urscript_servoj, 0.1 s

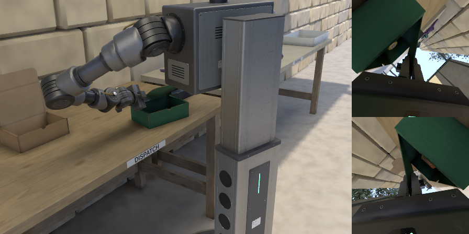R joints 43 51 -80 111 -4 3 -9, 483 -102 128, 37 88 -28, -56 -3 -83, 8. L joints 52 45 -99 115 11 -12 -8, 477 53 128, 45 -84 -30, 56 1 83, 8. Torso joints 793. Base. Camera -861 831 645, 76 -53 -37, -58 -81 -3
servoj([0.7441, 0.8906, -1.4042, 1.9320, -0.0715, 0.0502, -0.1544]) # right
rq_move(237) # right
servoj([0.9064, 0.7842, -1.7217, 1.9990, 0.1949, -0.2020, -0.1312]) # left
rq_move(237) # left
set_torso([0.793])
set_base([0.000, 0.000, 0.0000])

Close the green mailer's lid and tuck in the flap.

servoj([0.7095, 0.8878, -1.4019, 1.9260, -0.0212, 0.0580, -0.2055]) # right
rq_move(254) # right
servoj([0.8774, 0.7826, -1.7207, 1.9904, 0.2363, -0.1812, -0.1819]) # left
rq_move(172) # left
set_base([0.000, 0.000, 0.0001])
